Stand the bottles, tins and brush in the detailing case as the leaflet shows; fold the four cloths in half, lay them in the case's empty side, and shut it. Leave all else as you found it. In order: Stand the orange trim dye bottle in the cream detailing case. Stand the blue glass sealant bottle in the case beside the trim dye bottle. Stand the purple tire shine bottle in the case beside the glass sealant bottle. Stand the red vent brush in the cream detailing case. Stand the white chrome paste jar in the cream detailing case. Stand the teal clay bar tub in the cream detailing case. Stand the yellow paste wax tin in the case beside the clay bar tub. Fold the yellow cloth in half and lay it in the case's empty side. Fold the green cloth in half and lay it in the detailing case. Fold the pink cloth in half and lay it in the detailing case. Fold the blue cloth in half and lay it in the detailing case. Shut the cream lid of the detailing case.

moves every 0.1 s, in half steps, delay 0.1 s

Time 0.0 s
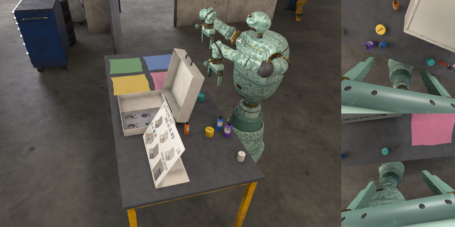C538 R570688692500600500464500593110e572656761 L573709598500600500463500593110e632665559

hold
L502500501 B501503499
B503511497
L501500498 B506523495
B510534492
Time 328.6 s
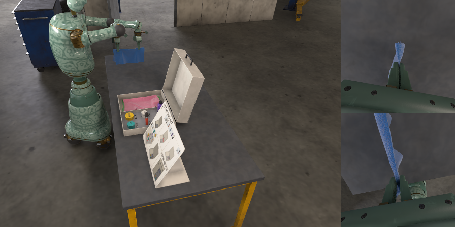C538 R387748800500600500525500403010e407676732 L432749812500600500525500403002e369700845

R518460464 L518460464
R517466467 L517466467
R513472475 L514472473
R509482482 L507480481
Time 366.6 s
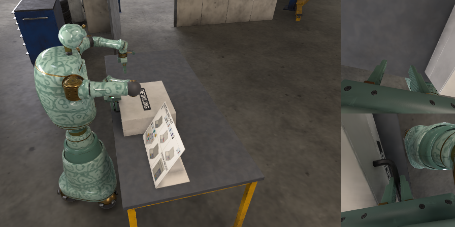C538 R408772607504600500403504476012e451695554 L413751706500600501525501403053e346699732

hold
hold
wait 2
R500500500500500500512
hold
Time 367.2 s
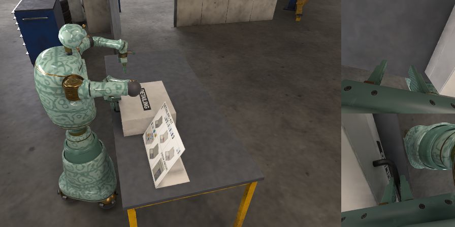C538 R408772607503600500403503476012e451695554 L413751706500600501525501403053e346699732

hold
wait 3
R501500498
hold
hold
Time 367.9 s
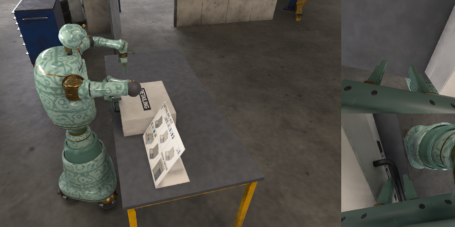C538 R408772607503600500403503476024e451695554 L413751706500600501525501403053e346699732

R498492499
R498484499
R498468499
R499454498
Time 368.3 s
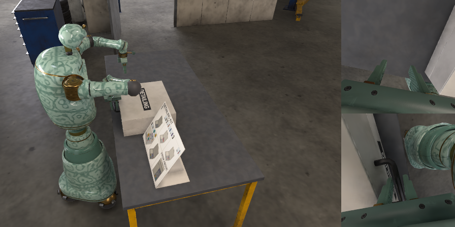C538 R408769607503600500403503476024e451693554 L413751706500600501525501403053e346699732

R499436498
R502424494500500500511
R513422485
R524422473500500500511
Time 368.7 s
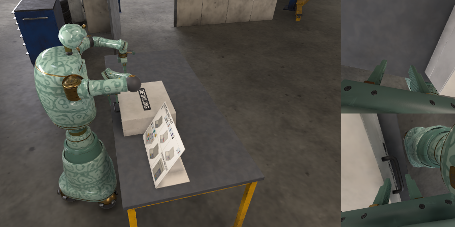C538 R408756606504600501403504476035e451686552 L413751706500600501525501403053e346699732

R535426464
R543432458500500500510
R543434456
R540440459498500501504
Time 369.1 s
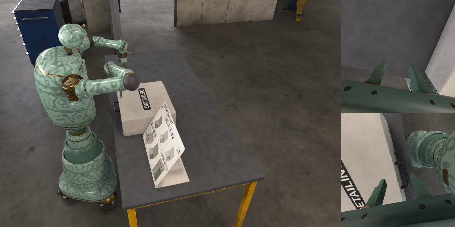C538 R416741598504600501403504476056e451675538 L413751706500600500525501403053e346699732

R531454469
R520472481
R509486490
hold
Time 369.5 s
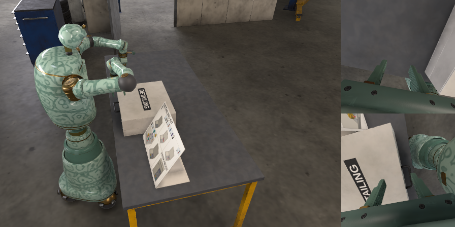C538 R422732593503600500403503476060e448669526 L413751706500600501525501403053e346699732

hold
hold
hold
hold
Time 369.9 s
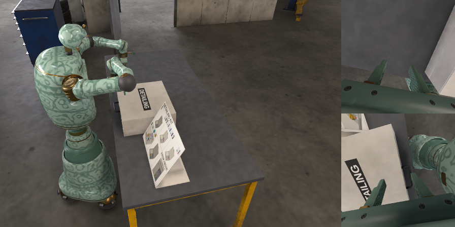C538 R422732592503600500403503476060e448668526 L413751706500600501525501403053e346699732

hold
hold
hold
hold
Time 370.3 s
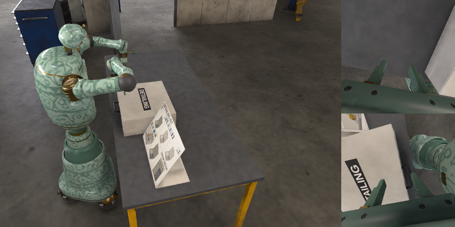C538 R422732592503600500403503476060e448668526 L413751706500600501525501403053e346699732

done
